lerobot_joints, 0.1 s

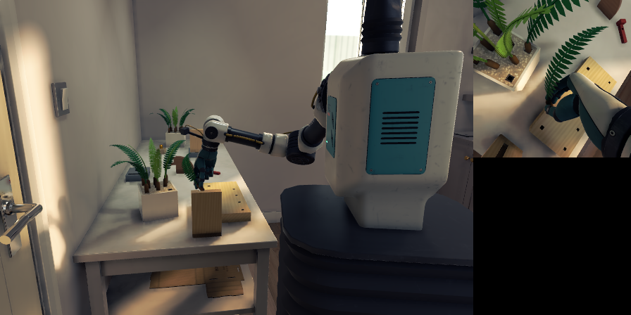R joints 12 53 96 50 -90 72, 440 -481 865, -4 52 -85, 43 -76 -49, 8, tips 15 34 124, 24 56 125, 6 56 125, -10 43 56, -22 42 51. Torso joints 330. Base. Camera 202 618 1269, 9 -96 -26, -100 -10 1
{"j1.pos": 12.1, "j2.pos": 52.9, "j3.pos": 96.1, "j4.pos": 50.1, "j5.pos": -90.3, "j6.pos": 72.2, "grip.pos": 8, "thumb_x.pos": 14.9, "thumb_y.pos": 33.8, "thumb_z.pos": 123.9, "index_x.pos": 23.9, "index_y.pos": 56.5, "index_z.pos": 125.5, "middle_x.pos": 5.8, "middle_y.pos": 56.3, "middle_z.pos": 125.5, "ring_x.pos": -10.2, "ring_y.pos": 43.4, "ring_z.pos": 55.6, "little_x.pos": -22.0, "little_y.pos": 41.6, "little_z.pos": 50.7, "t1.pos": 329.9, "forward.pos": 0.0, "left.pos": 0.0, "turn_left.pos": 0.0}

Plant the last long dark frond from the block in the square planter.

{"j1.pos": 14.4, "j2.pos": 48.3, "j3.pos": 96.6, "j4.pos": 39.4, "j5.pos": -93.4, "j6.pos": 80.1, "grip.pos": 0, "thumb_x.pos": 16.1, "thumb_y.pos": 47.3, "thumb_z.pos": 119.5, "index_x.pos": 22.3, "index_y.pos": 48.8, "index_z.pos": 122.6, "middle_x.pos": 5.5, "middle_y.pos": 50.5, "middle_z.pos": 123.0, "ring_x.pos": -10.3, "ring_y.pos": 43.7, "ring_z.pos": 55.3, "little_x.pos": -21.3, "little_y.pos": 40.7, "little_z.pos": 51.5, "t1.pos": 329.9, "forward.pos": -0.1, "left.pos": -0.1, "turn_left.pos": 0.0}
